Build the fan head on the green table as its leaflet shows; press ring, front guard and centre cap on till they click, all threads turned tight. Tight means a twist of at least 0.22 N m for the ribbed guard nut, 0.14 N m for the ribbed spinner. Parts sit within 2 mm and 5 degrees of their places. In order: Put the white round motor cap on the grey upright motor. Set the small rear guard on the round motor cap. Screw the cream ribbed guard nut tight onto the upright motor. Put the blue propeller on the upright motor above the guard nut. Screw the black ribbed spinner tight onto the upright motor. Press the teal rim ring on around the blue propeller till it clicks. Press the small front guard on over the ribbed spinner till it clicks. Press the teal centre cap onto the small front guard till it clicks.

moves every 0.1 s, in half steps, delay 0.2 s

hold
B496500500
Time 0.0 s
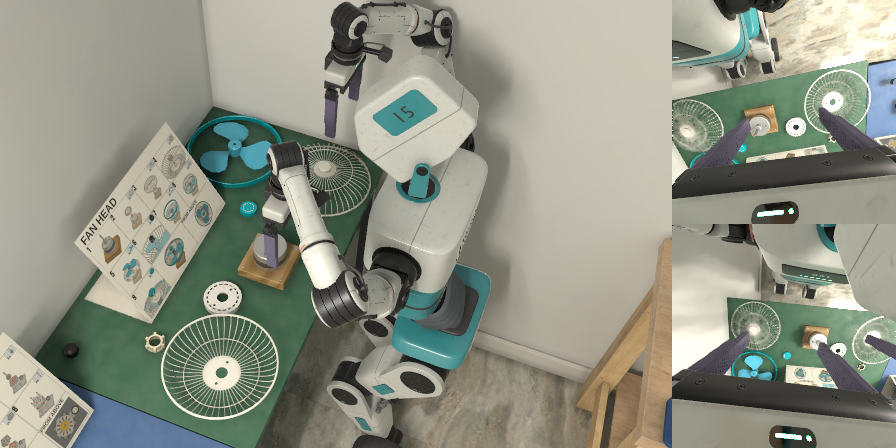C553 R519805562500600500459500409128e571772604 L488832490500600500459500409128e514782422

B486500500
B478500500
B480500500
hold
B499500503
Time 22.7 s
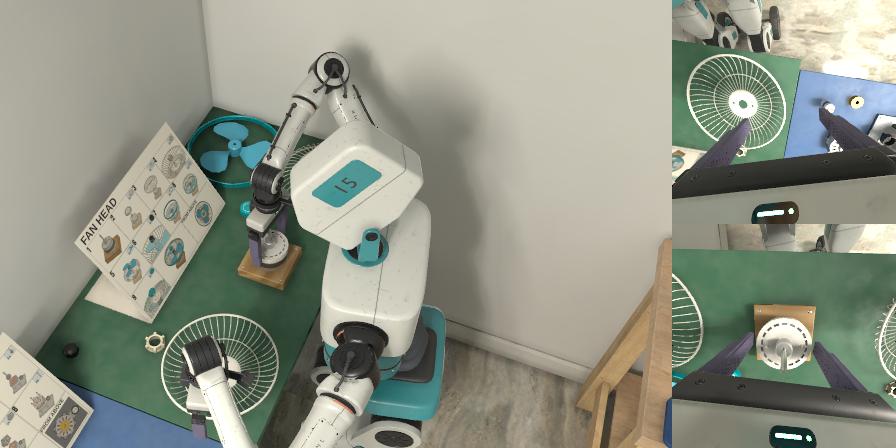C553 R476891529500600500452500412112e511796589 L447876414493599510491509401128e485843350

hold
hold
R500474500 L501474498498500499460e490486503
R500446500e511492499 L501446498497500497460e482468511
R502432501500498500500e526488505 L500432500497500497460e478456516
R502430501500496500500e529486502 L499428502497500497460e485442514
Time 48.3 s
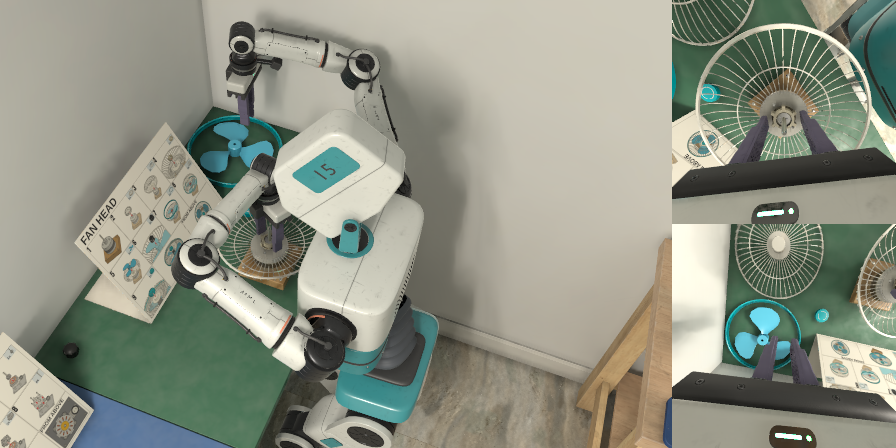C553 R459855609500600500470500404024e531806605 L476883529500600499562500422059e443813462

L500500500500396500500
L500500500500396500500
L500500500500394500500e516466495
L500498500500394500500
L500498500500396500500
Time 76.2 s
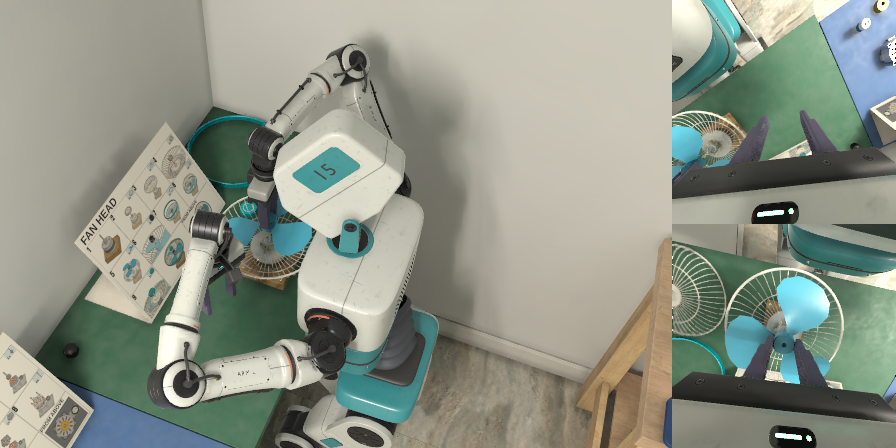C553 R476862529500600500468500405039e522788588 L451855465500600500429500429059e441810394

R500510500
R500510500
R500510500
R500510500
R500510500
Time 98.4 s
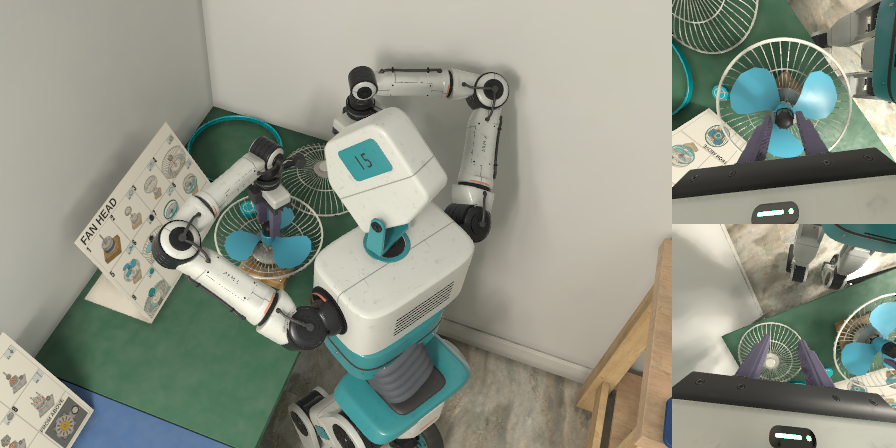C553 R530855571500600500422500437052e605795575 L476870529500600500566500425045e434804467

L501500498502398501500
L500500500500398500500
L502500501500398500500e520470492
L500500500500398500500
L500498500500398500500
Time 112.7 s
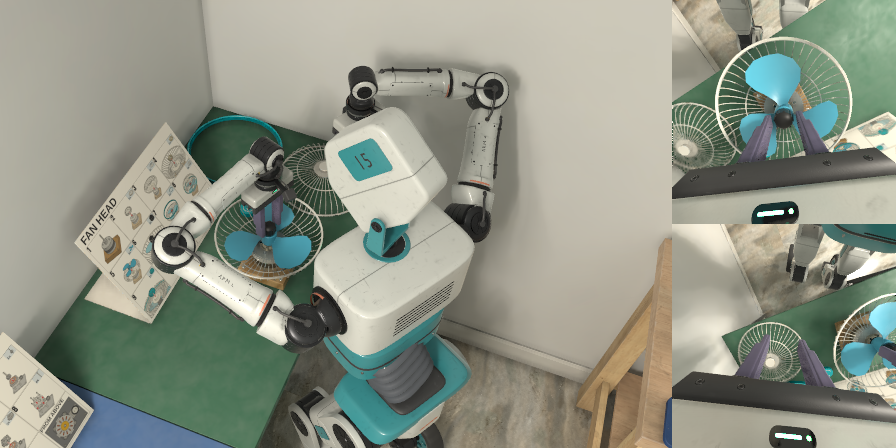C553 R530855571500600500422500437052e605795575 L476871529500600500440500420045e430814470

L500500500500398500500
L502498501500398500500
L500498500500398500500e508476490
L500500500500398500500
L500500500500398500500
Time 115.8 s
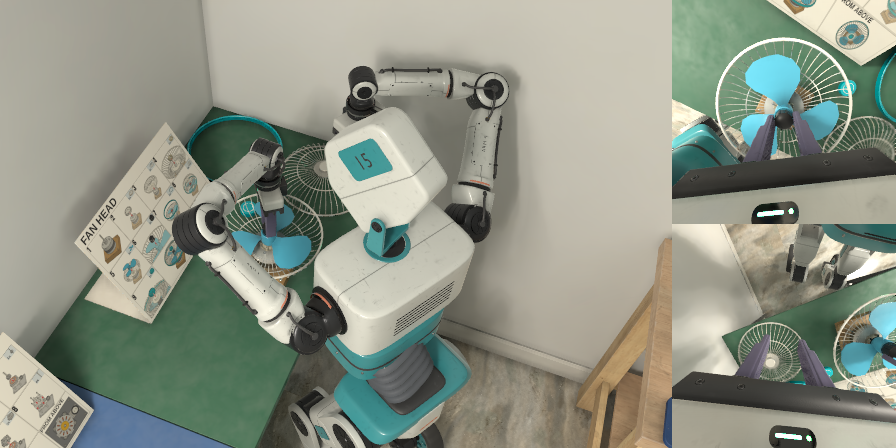C553 R530855571500600500422500437052e605795575 L476871529500600500477500597034e448784461

L500500500500608500500
L500500500500608500500
L500500500500606500500
L500500500500606500500e481526506
L501500498500606500500
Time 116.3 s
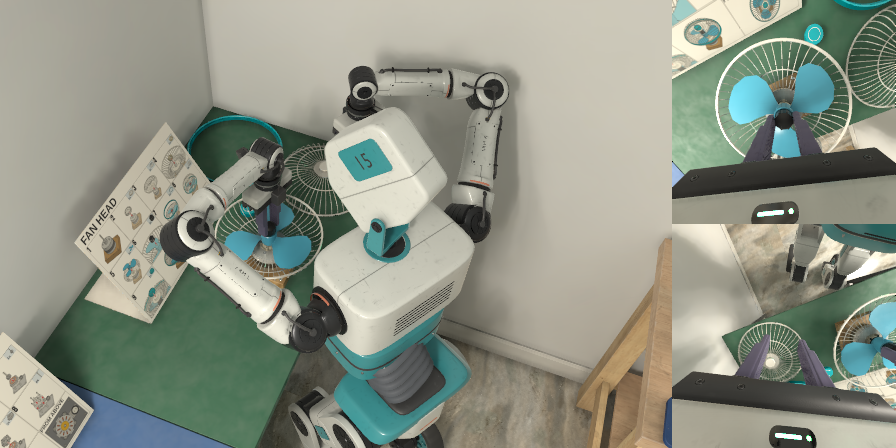C553 R530855571500600500422500437052e605795575 L476871529500600500569500573034e441792463

L501500498500606500500
L499500497500606500500
L499500497500608500500e487524508
L498500499500608500500
L498500499500606500500
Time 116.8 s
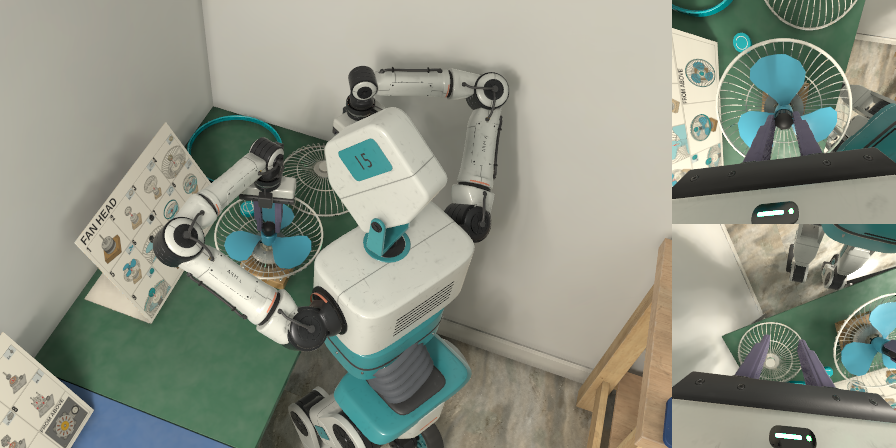C553 R530855571500600500422500437052e605795575 L476871529500600500598500479034e435801465

L498500499500606500500e491524508
L498500499500606500500
L498500499500606500500
L498500499500606500500e493520508
L498500499499606502500
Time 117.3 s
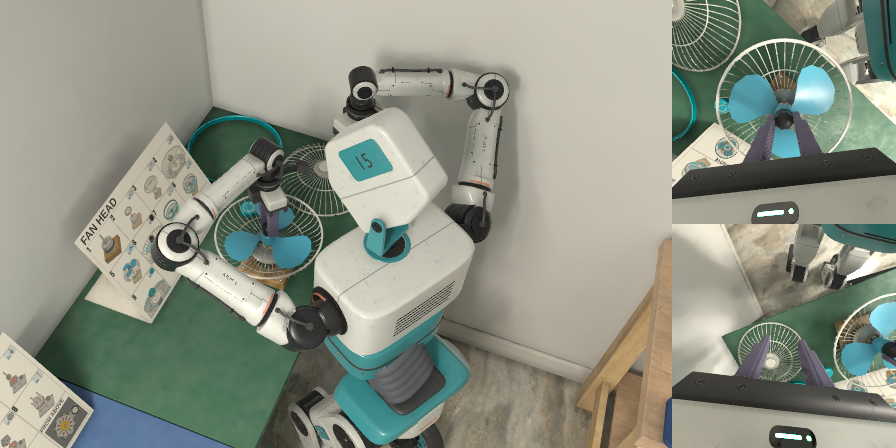C553 R530855571500600500422500437052e605795575 L476871529500600500533500405034e432807467

L498500499499608502500
L497500501500608500500
L497500501500606500500e497516508
L497500501499606502500
L497500501499606502500
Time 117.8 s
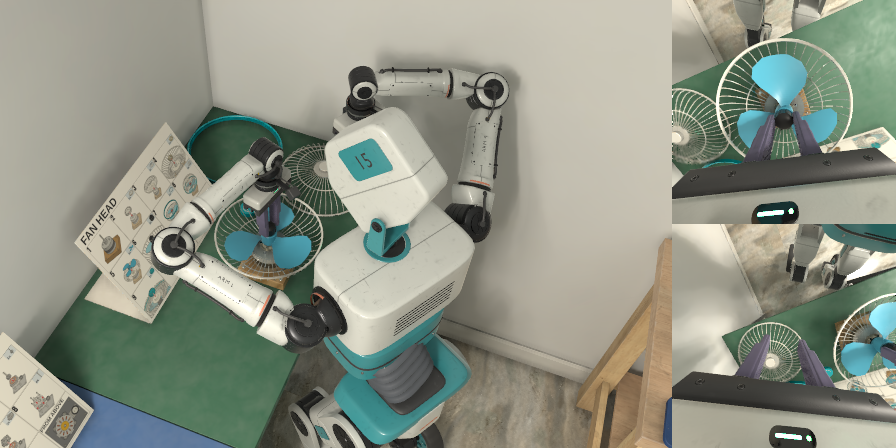C553 R530855571500600500422500437052e605795575 L476871529501600500444500417034e430814470

L497500501500606500500
L497500501500608500500e497518508
L497500501499604502500
L499500502502578501500
L499500502500550500500
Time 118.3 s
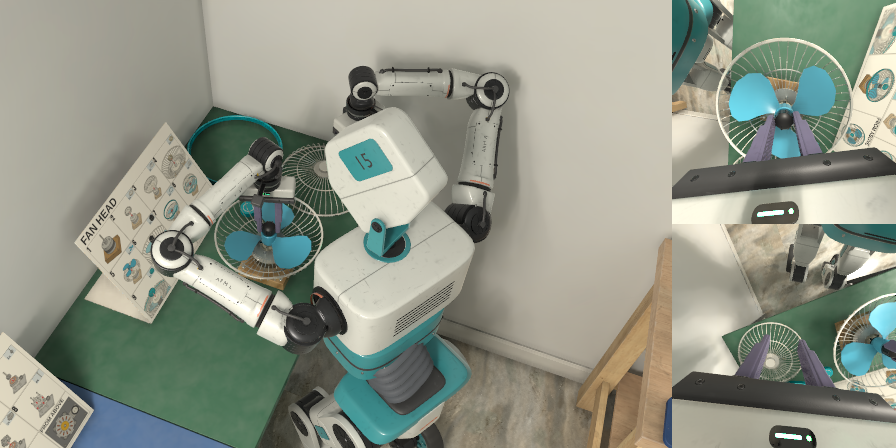C553 R530855571500600500422500437052e605795575 L476871529500600500401500515034e429820472

L499500502499526502500
hold
hold
L499500502502498501511
hold
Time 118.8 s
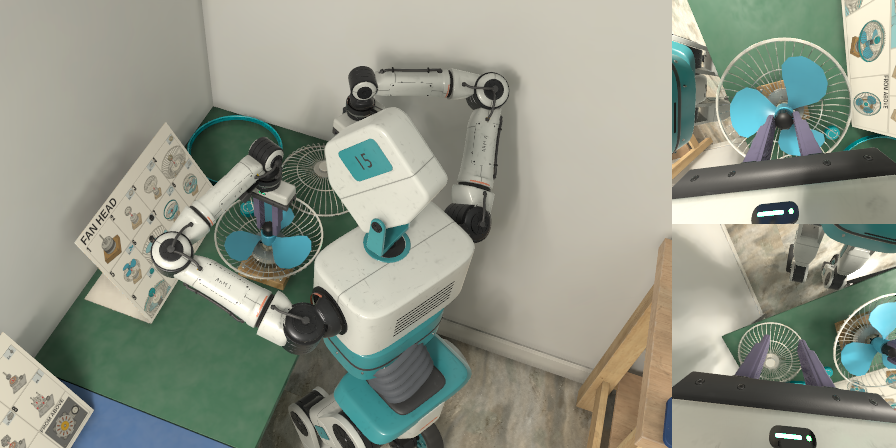C553 R530855571500600500422500437052e605795575 L476871529500600499412500547034e429822473

hold
hold
L500500500500492500500
L501500498500456500500e502486494
L500500500500418500500
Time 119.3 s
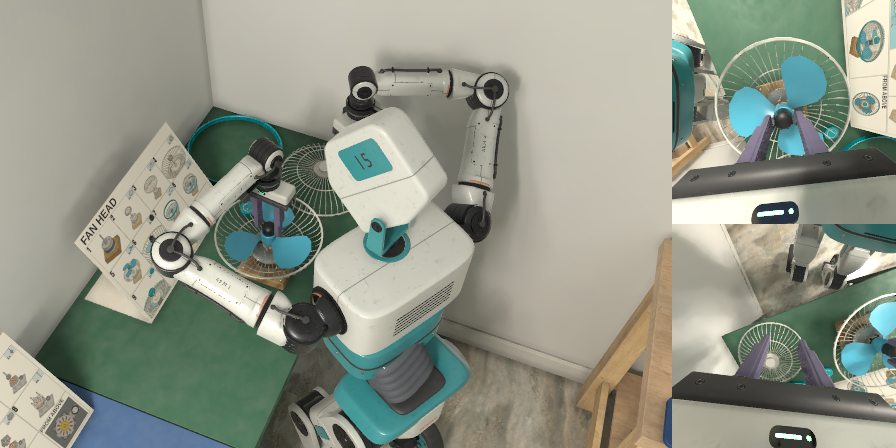C553 R530855571500600500422500437052e605795575 L476871529500600500411500545045e429822473

L500500500500402500500
L500500500500398500500e503480492
L500500500500398500500
L502500501500398500500
L500500500500398500500e505478491
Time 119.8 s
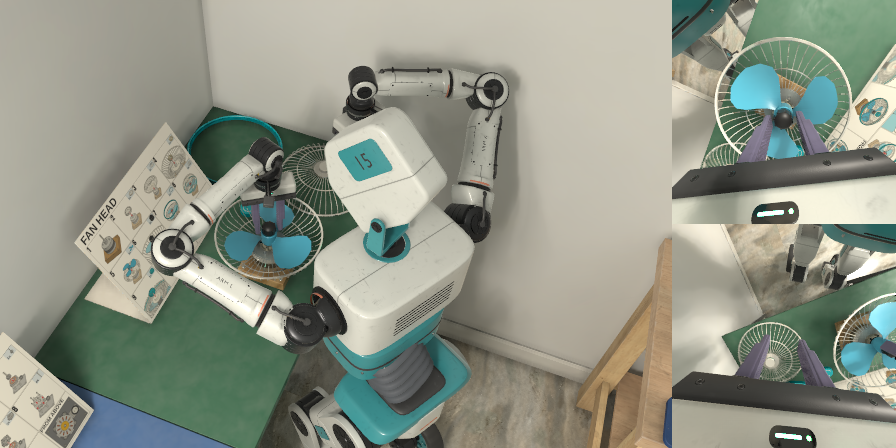C553 R530855571500600500422500437052e605795575 L476871529500600500403500476045e430818471

L500500500500398500500
L500498500501398498500
L500500500501398498500
L500500500500398500500e506476489
L500500500500398500500
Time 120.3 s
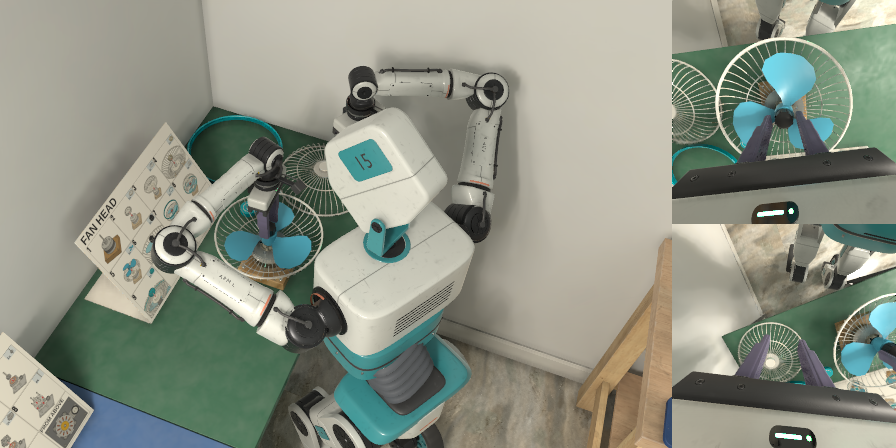C553 R530855571500600500422500437052e605795575 L476871529500600500475500403045e431812470

L503500499500398500500
L500500500500398500500e510474491
L500500500500398500500
L500498500502398501500
L500500500500400500500
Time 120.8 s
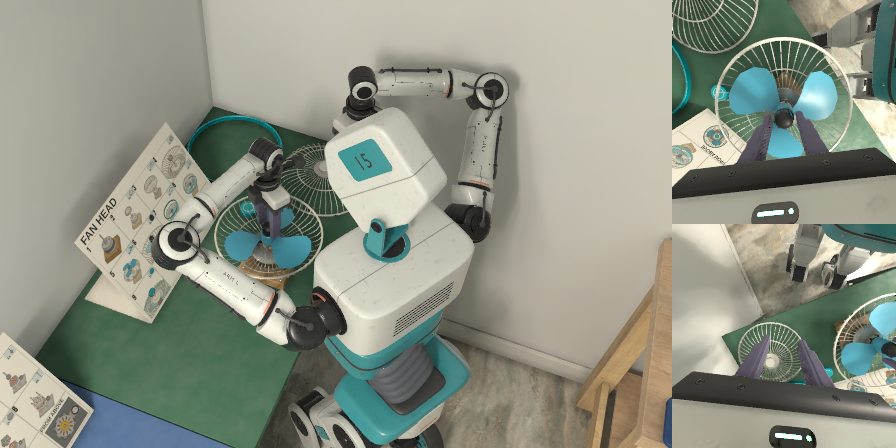C553 R530855571500600500422500437052e605795575 L476871529500600500567500426045e433806467

L500500500500400500500e513474492
L500500500500398500500
L500500500500404500500
L500500500500442500500
L500500500500480500500
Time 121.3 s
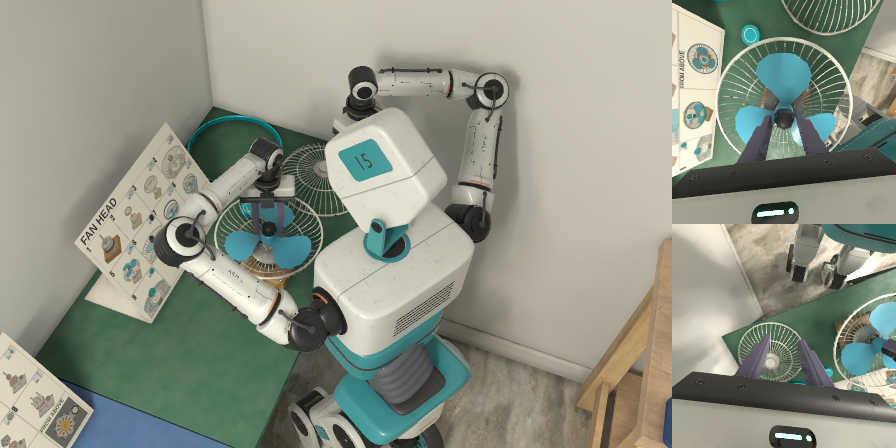C553 R530855571500600500422500437052e605795575 L476871529500600500600500504045e436799465

hold
L500500500500502500460
L500500500500502500460
L500500500500500500460
hold
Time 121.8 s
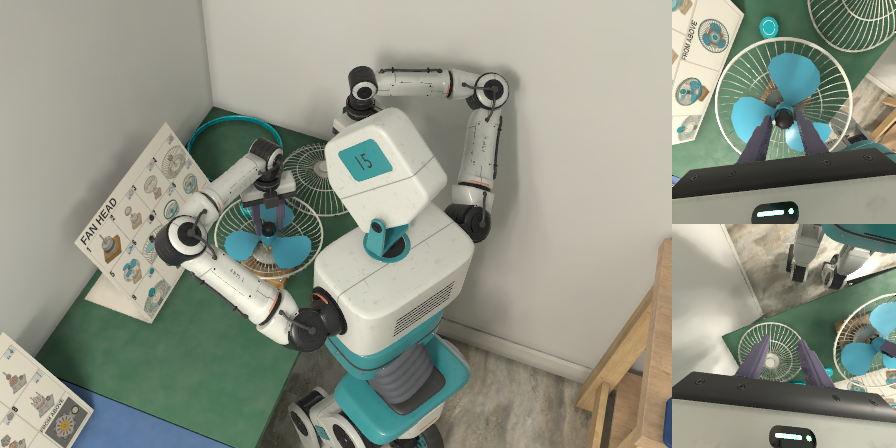C553 R530855571500600500422500437052e605795575 L476871529500600500595500530045e437798465

L498500499500500500490
L498500499500500500490
L498500499500504500490
L498500499500526500500
L498500499500550500500e495506502
L498500499500572500500
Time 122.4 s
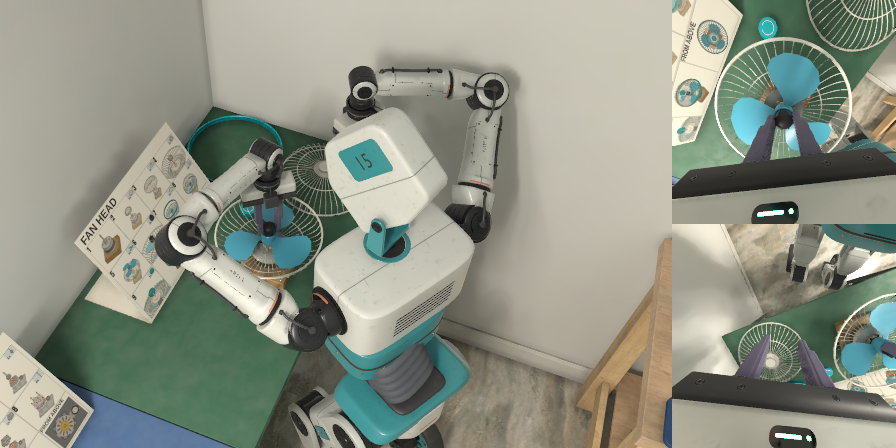C553 R530855571500600500422500437052e605795575 L476871529501600500596500526034e437798465

L498500499500590500500
L498500499500596500500
L498500499500596500500
L498500499500596500500e492518506
L498500499500596500500
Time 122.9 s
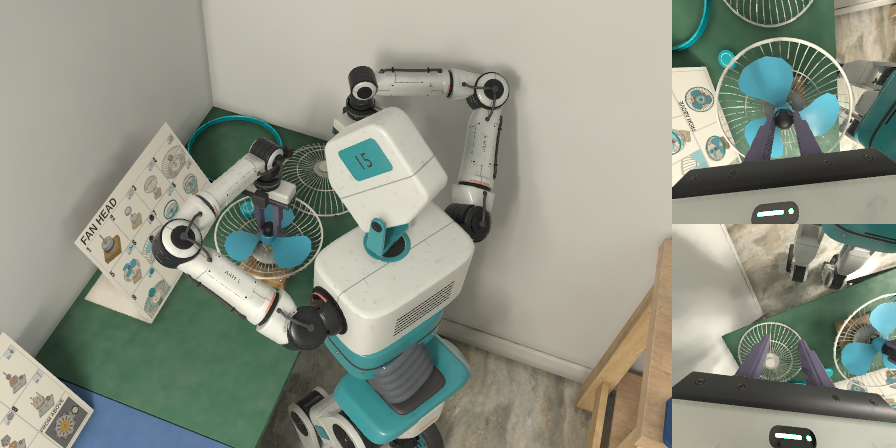C553 R530855571500600500422500437052e605795575 L476871529500600500591500460034e434803466

L498500499500596500500
L498500499500596500500
L498500499500596500500e494518504
L498500499500596500500
L498500499500596500500
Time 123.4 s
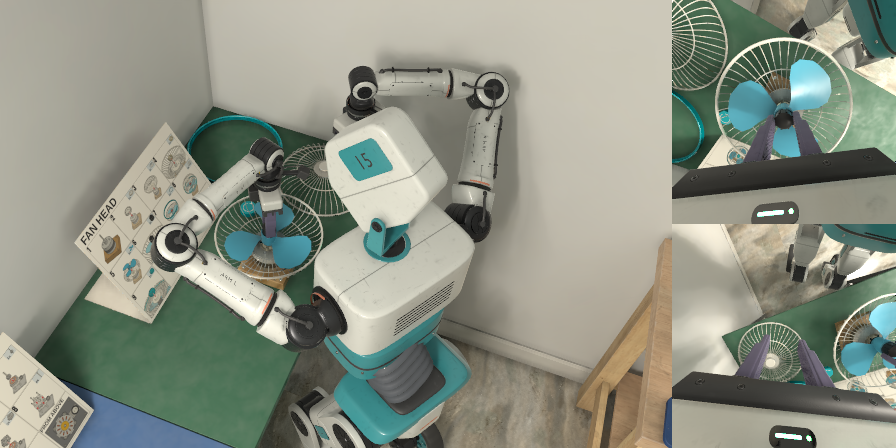C553 R530855571500600500422500437052e605795575 L476871529500600500523500403034e432809468

L498500499500596500500
L498500499500596500500e496516507
L498500499500592500500
L498500499500574500500
L498500499500554500500
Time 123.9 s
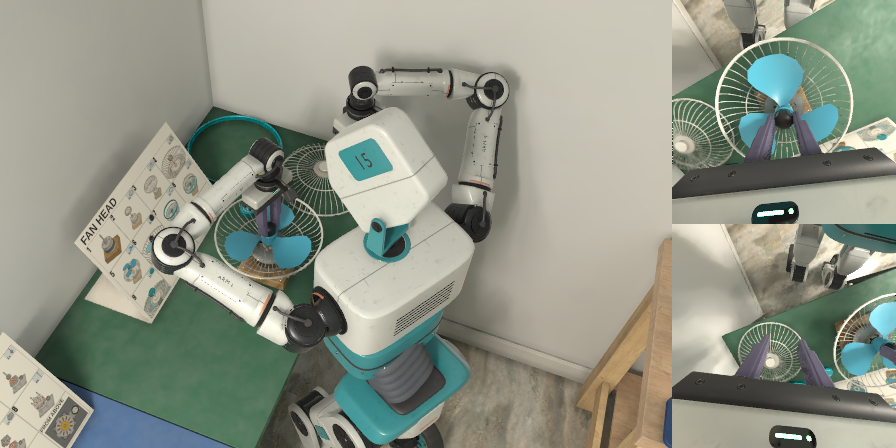C553 R530854571500600500422500437052e605795575 L476871529500600500429500429034e430815470

L498500499500540500500
L498500499500532500500
L498500499500526500500
L498500499500524500500
L498500499500522500500e502498501
